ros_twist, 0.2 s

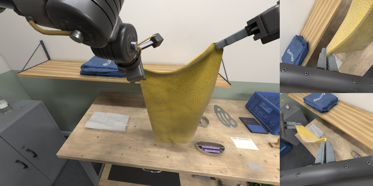R 525 -199 759, 51 57 -64, 78 -63 7, 3. L 534 43 655, 75 -19 -63, -66 -30 -69, 3. Base. Head 6 34. Camera 138 8 832, 82 8 -57, 10 -100 0

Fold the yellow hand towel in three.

right_twist: {linear: {x: -0.031, y: -0.023, z: 0.003}, angular: {x: -0.04, y: -0.04, z: 0.26}}
right_gripper: {position: 0.001}
left_twist: {linear: {x: -0.039, y: 0.015, z: 0.101}, angular: {x: 0.26, y: 0.14, z: -0.11}}
left_gripper: {position: 0.000}
cmd_vel: {linear: {x: 0.000, y: 0.000}, angular: {z: 0.00}}
head: {pan: 0.00, tilt: 0.00}
